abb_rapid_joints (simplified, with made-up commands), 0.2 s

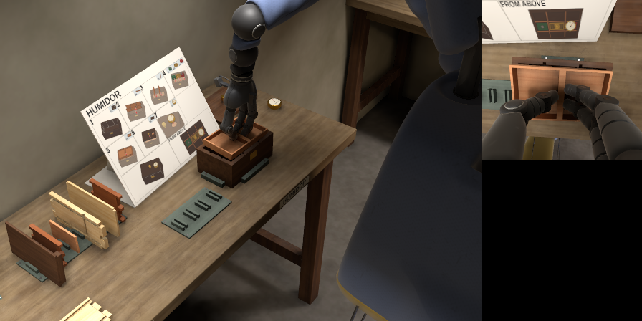R joints 113 29 -119 112 -65 8 -106, 723 -99 115, 8 2 -100, 12 -99 -1, 6, tips 0 -16 176, 15 13 178, -15 12 178. Torso joints 693. Base. Camera -328 948 1175, 55 -56 -62, -71 -70 0
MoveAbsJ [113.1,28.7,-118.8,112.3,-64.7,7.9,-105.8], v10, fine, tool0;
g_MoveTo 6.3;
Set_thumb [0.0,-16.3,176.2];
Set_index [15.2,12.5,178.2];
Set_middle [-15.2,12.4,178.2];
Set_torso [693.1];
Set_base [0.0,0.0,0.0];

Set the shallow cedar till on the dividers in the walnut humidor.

MoveAbsJ [112.8,27.1,-119.2,110.6,-66.0,9.8,-106.3], v40, fine, tool0;
g_MoveTo 0.0;
Set_thumb [0.0,-0.1,168.8];
Set_index [15.2,-1.1,172.5];
Set_middle [-15.2,-1.3,172.4];
